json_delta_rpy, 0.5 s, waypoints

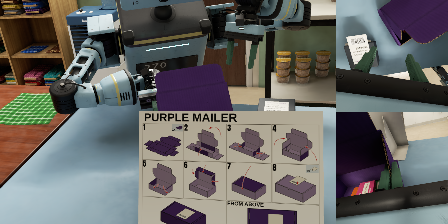R 562 -100 120, 99 -4 -12, -4 -100 -3, 2. L 537 176 237, 17 -22 -96, -72 -70 3, 64. Base. Camera 1641 -196 695, -88 10 -47, 17 98 -10

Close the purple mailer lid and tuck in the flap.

{"right": {"position": {"x": 0.8, "y": -0.2, "z": -1.2}, "rotation": {"roll": -0.1, "pitch": 0.4, "yaw": -0.1}, "grip": 0.00}, "left": {"position": {"x": 1.0, "y": -1.6, "z": 9.2}, "rotation": {"roll": -0.3, "pitch": 1.1, "yaw": -5.1}, "grip": 0.61}, "base": {"forward": -0.1, "left": 0.2, "turn_left": 0.0}}
